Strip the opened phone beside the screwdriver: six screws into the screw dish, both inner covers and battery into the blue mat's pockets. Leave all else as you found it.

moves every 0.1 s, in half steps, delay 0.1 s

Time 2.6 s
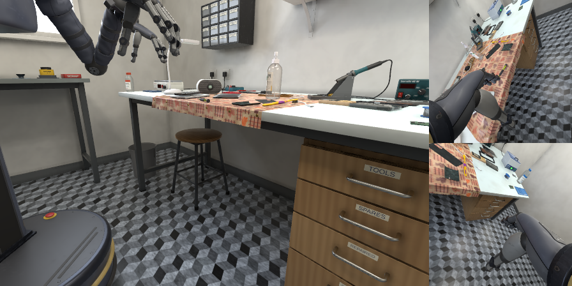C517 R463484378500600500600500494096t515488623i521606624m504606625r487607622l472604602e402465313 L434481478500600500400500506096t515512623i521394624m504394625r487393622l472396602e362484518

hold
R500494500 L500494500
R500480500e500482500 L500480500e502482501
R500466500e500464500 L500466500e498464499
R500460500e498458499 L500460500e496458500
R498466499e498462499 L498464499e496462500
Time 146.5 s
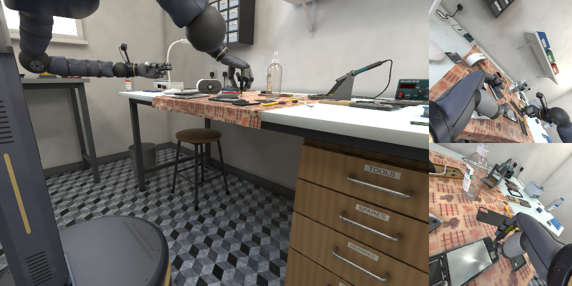C517 R525508472515598510599486491014t516532624i523561625m506561625r490541566l479539559e494472388 L441486519585500447447500415035t515478624i524428625m506428625r490460566l478461559e330483471

hold
Rt499501500i500498500m500498500
Rt499503500i500495500m500496500
Rm500496500
Rt500503500i500500499m500495500
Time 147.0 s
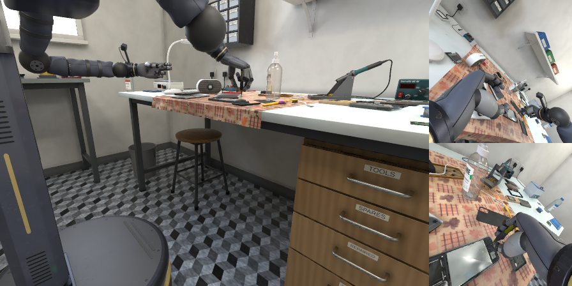C517 R525508472515598510599486491010t515534624i524559626m506559625r490541566l479539559e494472388 L441486519585500447447500415035t515478624i524428625m506428625r490460566l478461559e330483471

Rt500503500i500501499m500495500
Rt500503500m500495500
Rt500499500m500499500
Rt501505498i499496499m500498498r500500499l500500499
Rt501510496i499494498m499496497r500500497l500500497
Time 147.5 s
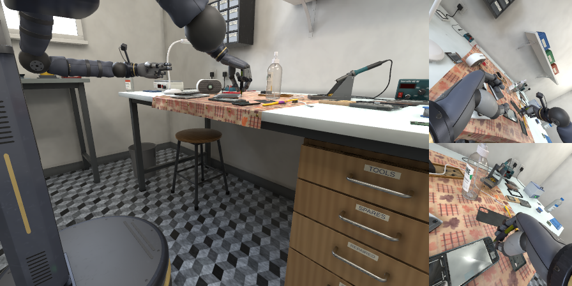C517 R525508472515598510599486491007t515535624i524560625m507555626r490541566l479539559e494472388 L441486519585500447447500415035t515478624i524428625m506428625r490460566l478461559e330483471

Rt501513496i499493498m499494497
Rr500500497
Rm500498499r500500497l501501498
Rt502512496i499492498m500499500l501501498
Rr500500497l501501498
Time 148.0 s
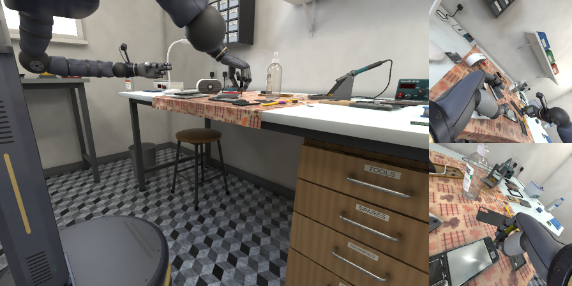C517 R525508472515598510599486491002t515538624i524559625m506551623r490541561l479540556e494472388 L441486519585500447447500415035t515478624i524428625m506428625r490460566l478461559e330483471

Rl500500498
Rt501513496i498492497r500501497l500500498
hold
R501510498r499501498l500501498
R501498498
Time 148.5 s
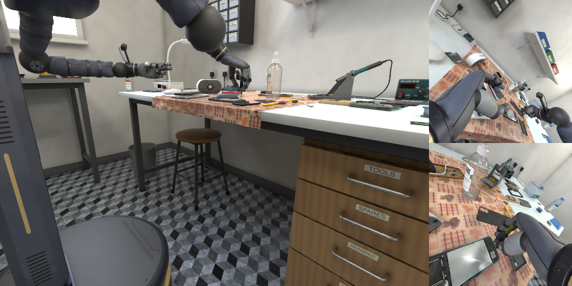C517 R524508472514598510599486491001t515538624i524559625m506551624r490541558l479540553e494472388 L441486519585500447447500415035t515478624i524428625m506428625r490460566l478461559e330483471

R501496498
R500496500t502512496i498490497r500501499l500501499
R500496500t502508498i498492498m500500501
Rr500501499
hold
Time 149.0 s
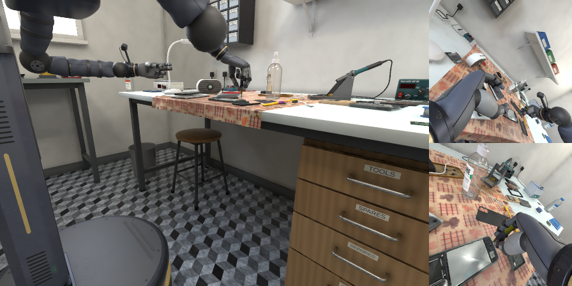C517 R524508471514599510599487492002t514538624i524559626m506551625r490542556l478542551e494472388 L442486520585500447447500415035t515478624i524428625m506428625r490460566l478461559e330483471

Ri498491497
hold
hold
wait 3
R500500500500486500500
R501500498500472500500
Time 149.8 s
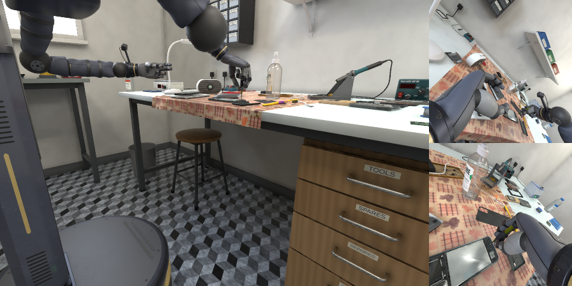C517 R525508471514599510599487491002t515538624i524559626m506551625r490543556l478542551e494472388 L442486520585500447447500415035t515478624i524428625m506428625r490460566l478461559e330483471

R502500497498466499500
R501500498500466500500
R501500498500466500500
R501500498500466500500e523486465
R501500498500468500500
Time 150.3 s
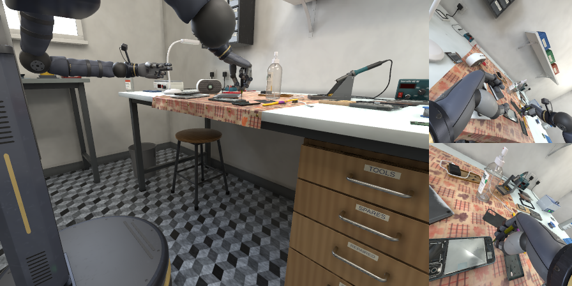C517 R525507471511599513597487521002t515538624i524559626m506551625r490543556l478542551e498471379 L442486520585500447447500415035t515478624i524428625m506428625r490460566l478461559e330483471

R501500498500468500500t501509496i498490496m501501500
R501500498500466500500
R503498499500466500500
R503500499500468500500
R503500499500468500500
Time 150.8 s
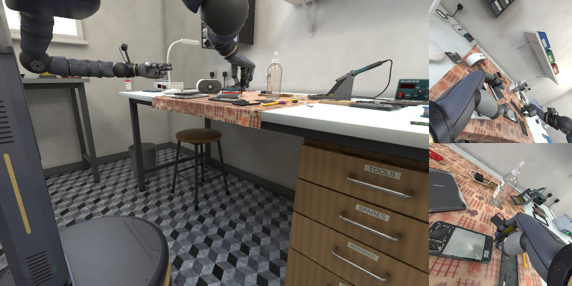C517 R525508471507599515585487551002t514538624i524558626m506551624r490543556l478542551e503466370 L442486520585500447447500415035t515478624i524428625m506428625r490460566l478461559e330483471

R503498499500466500500
R504498498500470500500e519474479
R501500498502482501500
R500500500
hold
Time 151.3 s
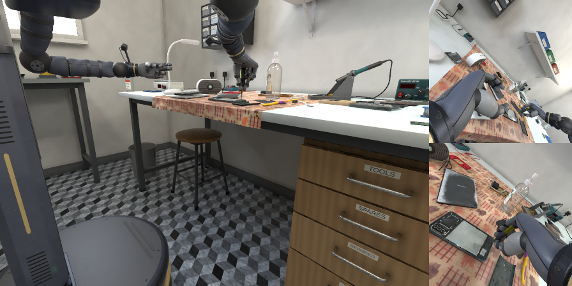C517 R526507471502599516568486572002t514538624i524558626m506551624r490543556l478542551e508461364 L442486520585500447447500415035t515478624i524428625m506428625r490460566l478461559e330483471

Rt502509498i498492497
hold
hold
hold
hold
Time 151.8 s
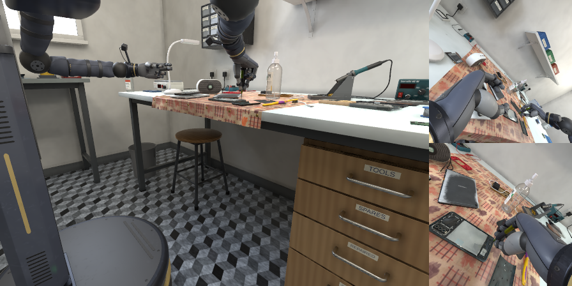C517 R526507471502599517568486572002t515538624i524559626m506551625r490543556l478542551e508461364 L442486520585500447447500415035t515478624i524428625m506428625r490460566l478461559e330483471

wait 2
R498500499
hold
R498502499
hold
R500502500
hold
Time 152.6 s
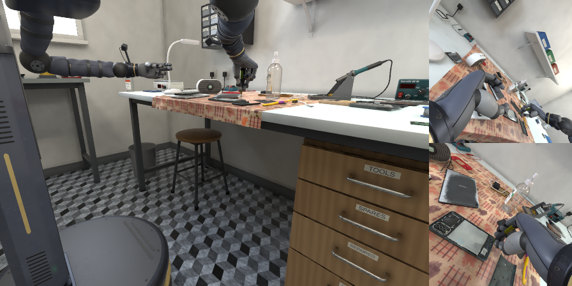C517 R525508471502599516568486572002t515538624i524559626m506551625r490543556l478542551e507461364 L442486520585500447447500415035t515478624i524428625m506428625r490460566l478461559e330483471

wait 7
R500502500
hold
hold
hold
hold
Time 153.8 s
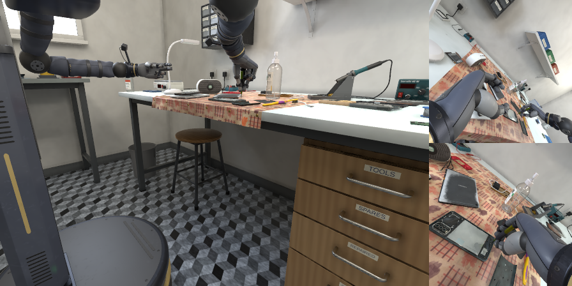C517 R525508471502599517568486572002t515538624i524559626m506551625r490543556l478542551e507461364 L442486520585500447447500415035t515478624i524428625m506428625r490460566l478461559e330483471

hold
R501502498
hold
R500502500
Rt502510496i498489496
Rt503512496m500499500
Rt503512495i497488495
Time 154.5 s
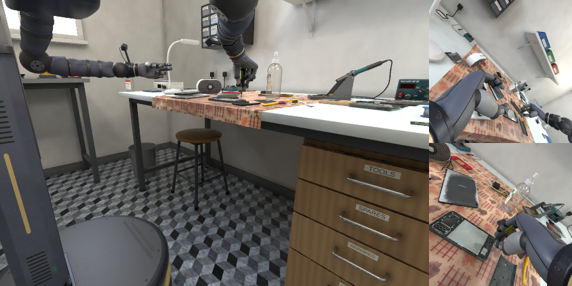C517 R525508471502599517568486572002t515539624i524559626m506552625r490543556l478542551e507461364 L442486520585500447447500415035t515478624i524428625m506428625r490460566l478461559e330483471

hold
R498502499
Ri498488496
hold
hold
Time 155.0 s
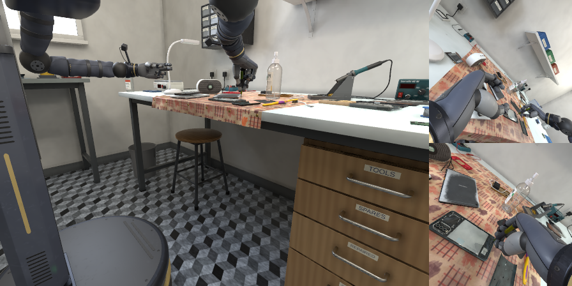C517 R525508471502599517568486572001t515539624i524559626m506551625r490543556l478542551e507462364 L442486520585500447447500415035t515478624i524428625m506428625r490460566l478461559e330483471

hold
hold
hold
hold
hold
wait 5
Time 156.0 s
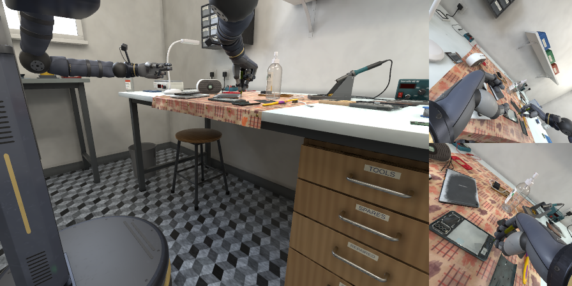C517 R525508471502599517568486572001t515539624i524559626m506551625r490543556l478542551e507462364 L442486520585500447447500415035t515478624i524428625m506428625r490460566l478461559e330483471

hold
hold
R501502498
hold
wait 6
R502512501
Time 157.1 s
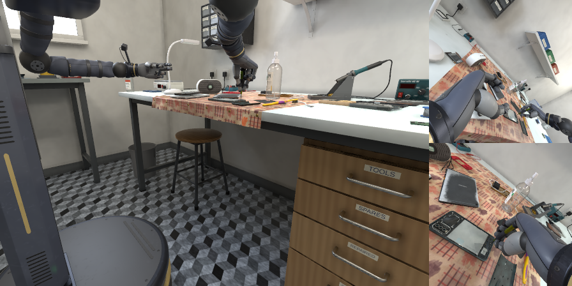C517 R525508470502599517568486572001t515539624i524559626m506551625r490543556l478542551e507462364 L442486520585500447447500415035t515478624i524428625m506428625r490460566l478461559e330483471

R502520501
R500520500t502513496m500501501
R501520498497500501500
hold
hold
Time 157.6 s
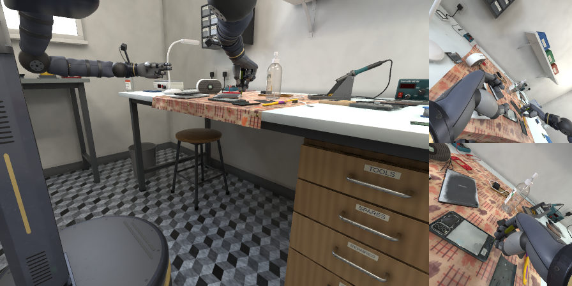C517 R525508471503598517568486572001t515538624i524558626m506551625r490543556l478542551e507462364 L441486519585500447447500415035t515478624i524428625m506428625r490460566l478461559e330483471

hold
hold
hold
hold
hold
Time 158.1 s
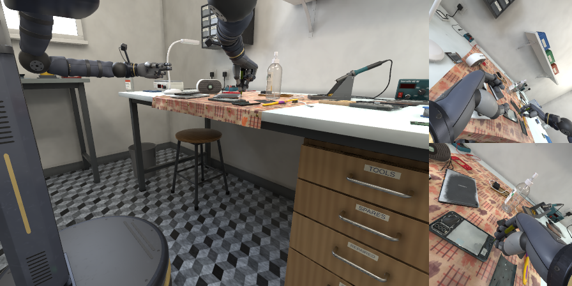C517 R525508471503598517568486572001t515538624i524558626m506551625r490543556l478542551e507462364 L441486519585500447447500415035t515478624i524428625m506428625r490460566l478461559e330483471

hold
R503520499497474501500t502515495i497488495m500500499
R504520500496454500500t503518493i497486494m500499499
R504520500497468501500
hold
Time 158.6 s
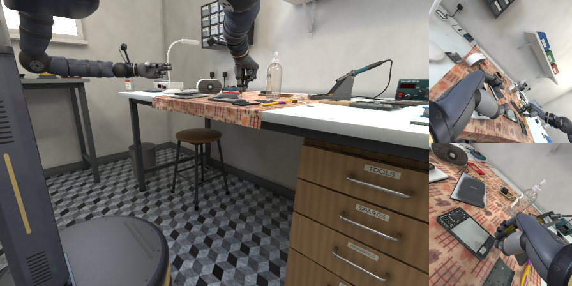C517 R526508471500599516552486584001t515538624i524558625m506550624r490543556l478542551e510458362 L441486519585500447447500415035t515478624i524428625m506428625r490460566l478461559e330483471

hold
hold
hold
hold
hold
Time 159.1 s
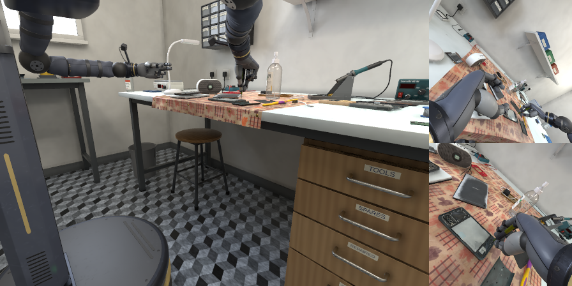C517 R526508471500599517551486585000t515539624i525558625m506551624r490543556l478542551e510457362 L441486519585500447447500415035t515478624i524428625m506428625r490460566l478461559e330483471

hold
hold
R499510497
R499500497
R501498498i496484493m500499500
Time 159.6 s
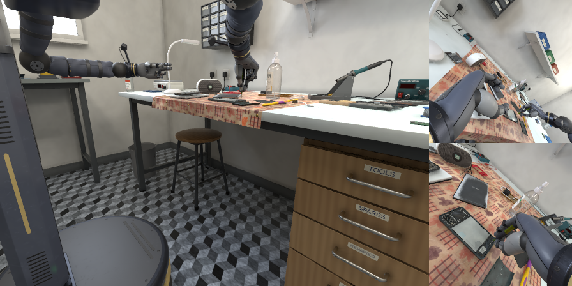C517 R525508471499599516551486585000t515539624i525558625m506551625r490543556l478542551e510457362 L442486520585500447447500415035t515478624i524428625m506428625r490460566l478461559e330483471

hold
Rt502511496i497489496
Rm500499500
R499500502500502500500
R499500502500512500500t503511496
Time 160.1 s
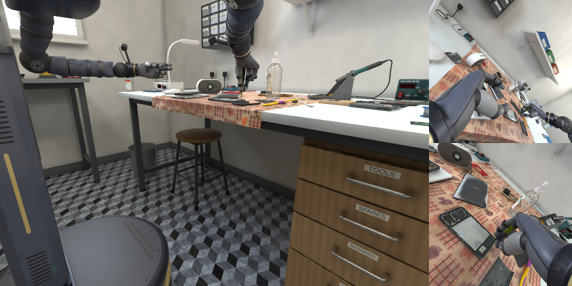C517 R526508471499599516551487585001t515539624i525559626m506551625r490543556l478542551e511457362 L442486520585500447447500415035t515478624i524428625m506428625r490460566l478461559e330483471

R497500501501524498500
R496500500501530498500
R497500501501530498500t503512495i497488495e488520511
R500500500501518498500t503511496
R500500500501506498500
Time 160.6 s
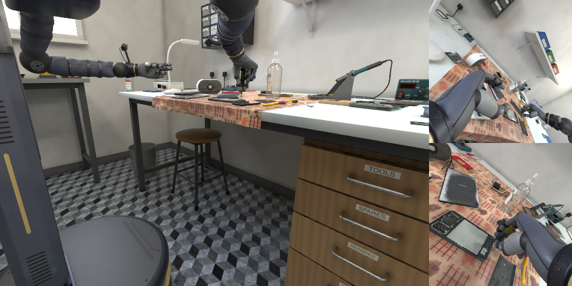C517 R525508471504599516568486571001t515539624i525558625m506551625r490543556l478542551e508461364 L442486520585500447447500415035t515478624i524428625m506428625r490460566l478461559e330483471

Ri497489496
hold
hold
hold
hold
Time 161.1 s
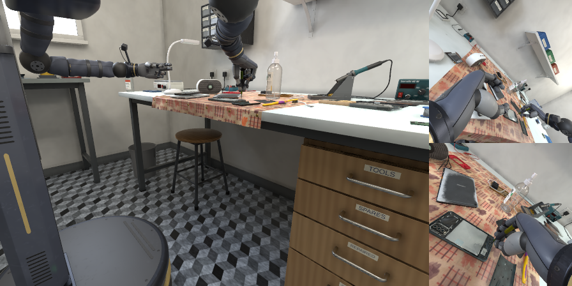C517 R525508471504599516569485571001t515538624i524559626m506551625r490543556l478542551e507462364 L442486520585500447447500415035t515478624i524428625m506428625r490460566l478461559e330483471

hold
hold
R499498502
R497498501
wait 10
R500502500
R500504500
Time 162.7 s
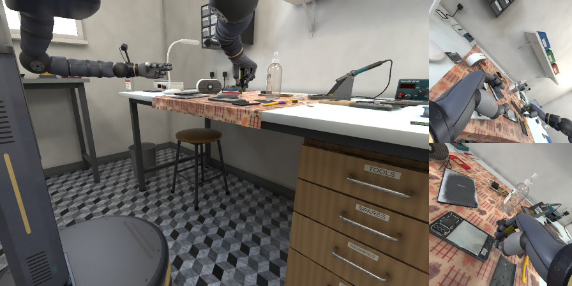C517 R525508471504599516569485571001t515538624i524559626m506551625r490543556l478542551e507462364 L442486520585500447447500415035t515478624i524428625m506428625r490460566l478461559e330483471

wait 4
Rt502513496i497487495
Rt503515495i497486495m500499499
Rt503517494i497485494m500498499
hold
Rt503517494i496484494m500497499
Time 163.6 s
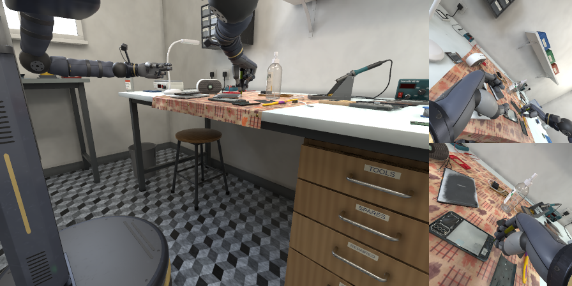C517 R525508471504599517569485571001t515539624i524558626m506551625r490543556l478542551e507462364 L442486520585500447447500415035t515478624i524428625m506428625r490460566l478461559e330483471

R500504500
R500512500
R500520500
R501522498
hold
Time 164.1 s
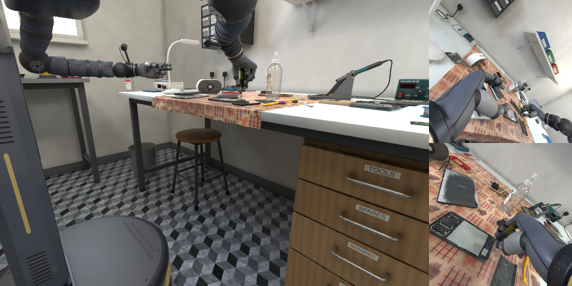C517 R525508471505598517569484571001t514538624i523558626m506550625r490543556l478542551e507462364 L441486519585500447447500415035t515478624i524428625m506428625r490460566l478461559e330483471

hold
hold
Rt504518493m500499499
hold
hold
hold
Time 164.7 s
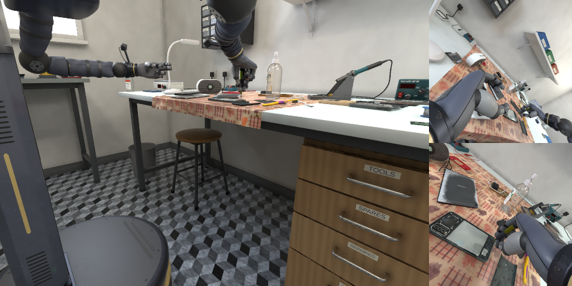C517 R525508471505598518569484571001t514539624i523558626m506550624r490543556l478542551e507462364 L441486519585500447447500415035t515478624i524428625m506428625r490460566l478461559e330483471

hold
hold
Ri498484493m500500501
hold
hold
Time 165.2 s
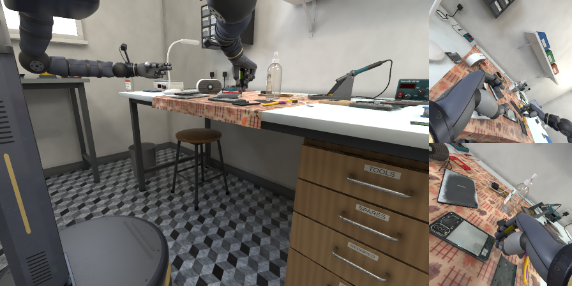C517 R525508471505598517569484571001t515539624i523558626m506550625r490543556l478542551e507462364 L441486519585500447447500415035t515478624i524428625m506428625r490460566l478461559e330483471

hold
hold
hold
hold
R502520497499480502500
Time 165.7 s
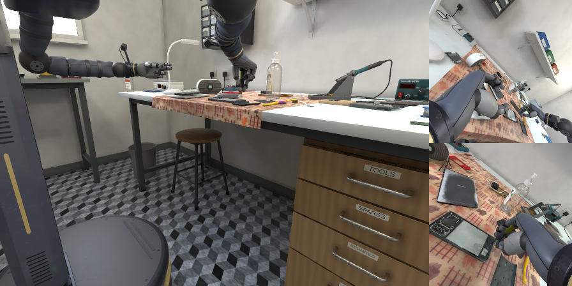C517 R525508471505598517569484571000t514539624i525557625m506550625r490543556l478542551e507462364 L441486519585500447447500415035t515478624i524428625m506428625r490460566l478461559e330483471

R502522497499464502500
R502520497499474502500
hold
hold
hold
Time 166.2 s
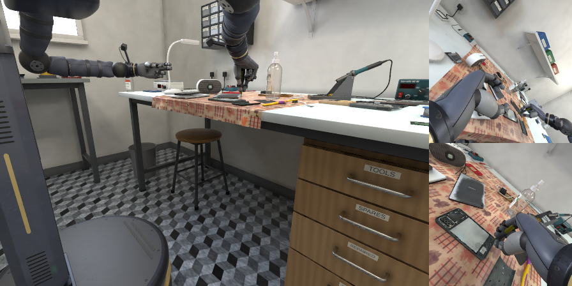C517 R525508471502598519556484581000t515539624i525558626m506550625r490543556l478542551e509459361 L442486519585500447447500415035t515478624i524428625m506428625r490460566l478461559e330483471

hold
hold
hold
hold
hold
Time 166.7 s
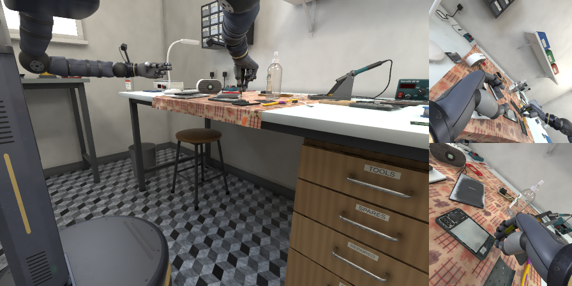C517 R525508471502598519556484581000t515539624i525558625m506550625r490543556l478542551e509459361 L441486519585500447447500415035t515478624i524428625m506428625r490460566l478461559e330483471

R501522498496480502500
R503522499496464502500
R502520497497474501500
hold
hold
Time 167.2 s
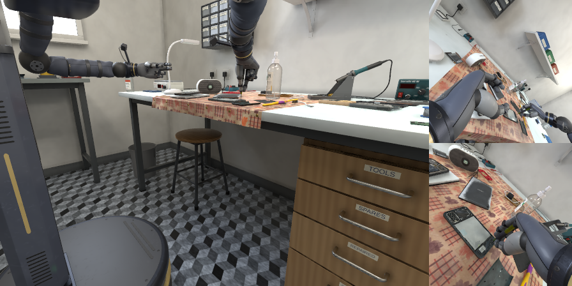C517 R525508471499598518541484590000t515539624i525558626m506550625r490543556l478542551e512454361 L441486519585500447447500415035t515478624i524428625m506428625r490460566l478461559e330483471

Rm500499499
hold
hold
hold
hold
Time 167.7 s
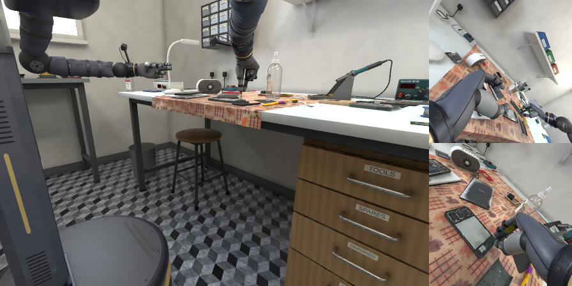C517 R525508471499598518541484590000t515539624i525558626m506550625r490543556l478542551e512454361 L441486519585500447447500415035t515478624i524428625m506428625r490460566l478461559e330483471

hold
R502522497497476501500
R504522498497456501500
R505520496497470501500
hold
hold
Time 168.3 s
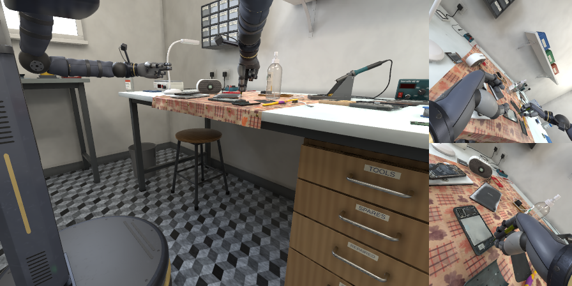C517 R526508471495598518522484596000t515539624i525558626m506551625r490543556l478542551e515449361 L441486519585500447447500415035t515478624i524428625m506428625r490460566l478461559e330483471

hold
hold
hold
hold
hold
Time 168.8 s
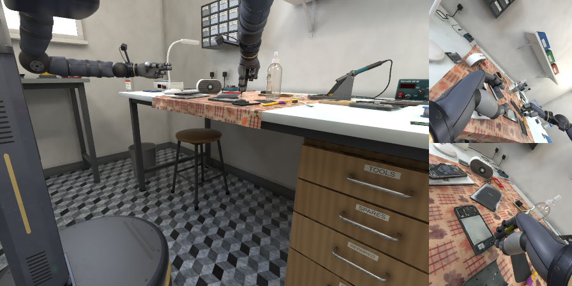C517 R526508471495598518522484596000t515539624i525558626m506551625r490543556l478542551e515449361 L441486519585500447447500415035t515478624i524428625m506428625r490460566l478461559e330483471

hold
hold
hold
hold
R500522496494478501500t505516494i495484493m500498499
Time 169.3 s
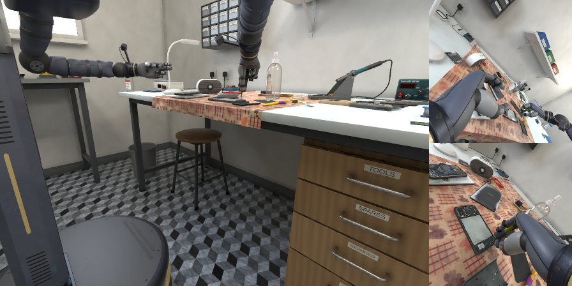C517 R526508471495598518522484596000t514540624i525558626m506551625r490543556l478542551e515449361 L441486519585500447447500415035t515478624i524428625m506428625r490460566l478461559e330483471

R502522497496458500500
R504520498497468501500
R502520497497486501500e501498510
hold
Ri498484494m500500501
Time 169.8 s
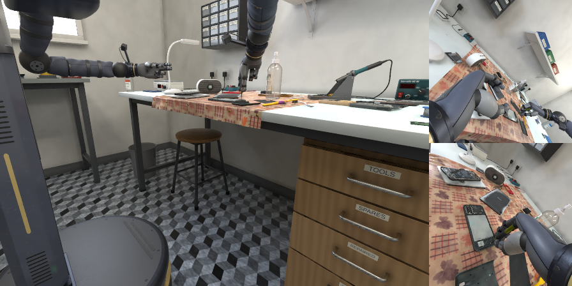C517 R526508471492598516501484599000t516539624i523559626m506549624r490543556l478542551e517446364 L441486520585500447447500415035t515478624i524428625m506428625r490460566l478461559e330483471

R499520497
Rt503516494i497483493
hold
hold
hold
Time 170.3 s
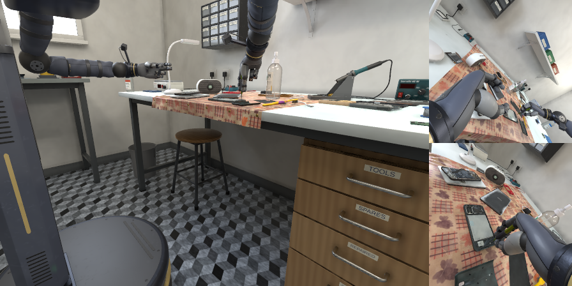C517 R526508471492598516501484599000t515539624i524559626m506550625r490543556l478542551e517445364 L441486519585500447447500415035t515478624i524428625m506428625r490460566l478461559e330483471

hold
hold
hold
R499508497
R499498497497502501500
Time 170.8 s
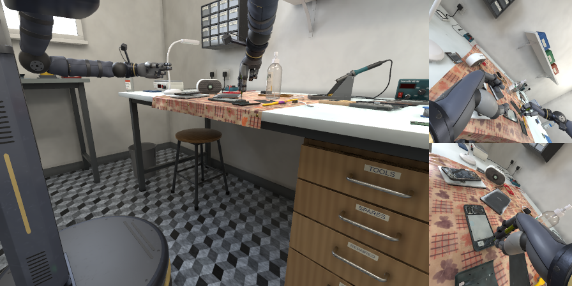C517 R526508471492598516501484599000t515539624i524559626m506549625r490543556l478542551e517445364 L441486519585500447447500415035t515478624i524428625m506428625r490460566l478461559e330483471

R499496497497514501500
R498496499500528500500t503513496i497485494m500500499
R496498500500534500500t503510497i497487495
R494500501500534500500
R498498503500534500500
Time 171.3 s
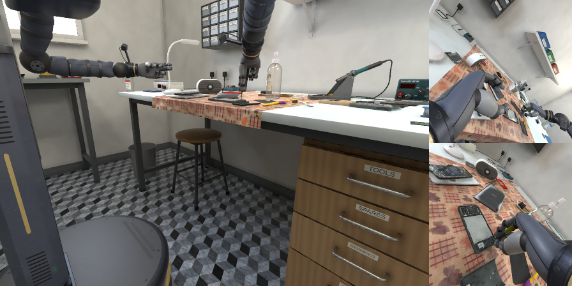C517 R526508470494599516518486597000t515539624i524559626m506550625r490543556l478542551e517445362 L442486520585500447447500415035t515478624i524428625m506428625r490460566l478461559e330483471

R499500502500534500500m500501500
R497500501501536498500
R497498501501536498500
R498498503500534500500
R498500503498534499500e489522514
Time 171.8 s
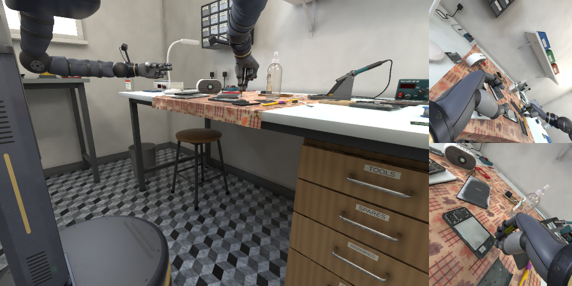C517 R525508471500599517549485586001t515539624i524559626m506550624r490543556l478542551e513452361 L442486520585500447447500415035t515478624i524428625m506428625r490460566l478461559e330483471

R497502501498534499500t502511496
R497500501500532500500
R499498502501520498500
hold
hold
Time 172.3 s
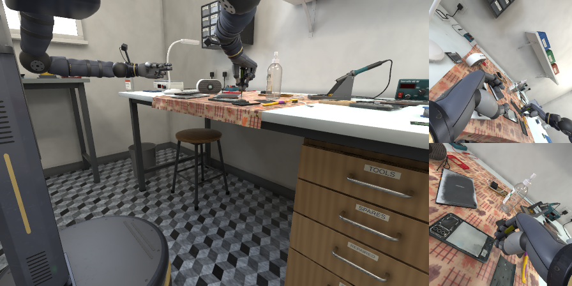C517 R525507471505599516571485569000t515539624i524559626m506550624r490543556l478542551e510458365 L442486520585500447447500415035t515478624i524428625m506428625r490460566l478461559e330483471

hold
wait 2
R501500498499484502500t502510497i498488496
R502500497499468502500t502509497
R505500496499464502500
R504500498501464503500t502508497i497489496
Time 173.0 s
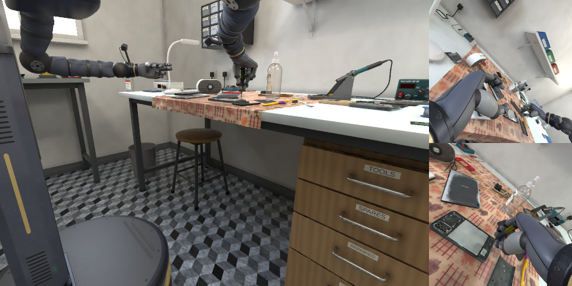C517 R525508471503599516562486577001t515539624i525559626m506550624r490543556l478542551e511456363 L442486520585500447447500415035t515478624i524428625m506428625r490460566l478461559e330483471

R504500498501464503500t502509497
R503500499499466502500t502508497i497490496
R503500499500478500500
Rm500501501
hold
